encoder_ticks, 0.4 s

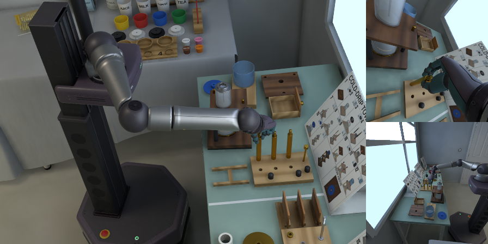R joints 56 94 79 70 -55 61 -68, 616 -90 139, 0 0 -100, 34 94 0, 11, tips 16 34 124, 23 60 125, 7 60 125, -10 40 60, -21 40 54. Torso joints 785. Base. Camera 726 -1293 1490, -21 66 -72, 97 20 -10
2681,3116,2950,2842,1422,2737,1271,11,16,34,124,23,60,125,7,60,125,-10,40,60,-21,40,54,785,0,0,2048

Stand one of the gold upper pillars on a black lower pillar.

2684,3094,2957,2852,1433,2746,1283,0,16,40,123,23,57,125,6,56,123,-10,42,58,-21,40,53,785,0,0,2048
